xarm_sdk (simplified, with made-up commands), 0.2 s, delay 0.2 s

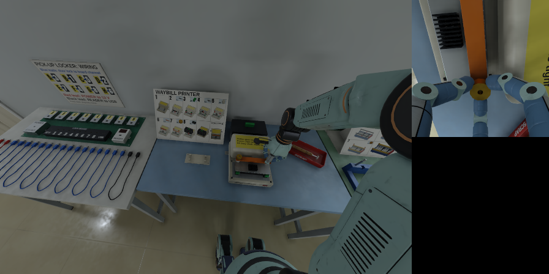R 399 -48 127, 0 0 -100, 81 -59 0, 19, tips 0 -17 146, 16 7 146, -15 9 146. Base. Camera 50 217 692, 63 6 -78, 9 -100 0
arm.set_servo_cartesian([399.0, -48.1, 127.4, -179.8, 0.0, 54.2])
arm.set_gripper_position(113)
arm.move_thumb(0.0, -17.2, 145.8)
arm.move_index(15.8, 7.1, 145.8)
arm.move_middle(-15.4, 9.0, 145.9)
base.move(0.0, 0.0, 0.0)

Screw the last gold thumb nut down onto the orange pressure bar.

arm.set_servo_cartesian([399.3, -49.2, 128.3, -180.1, 0.2, -0.9])
arm.set_gripper_position(23)
arm.move_thumb(0.0, -5.3, 140.1)
arm.move_index(-3.2, 2.1, 136.8)
arm.move_middle(0.5, -1.0, 136.8)
base.move(0.2, 0.1, 0.0)
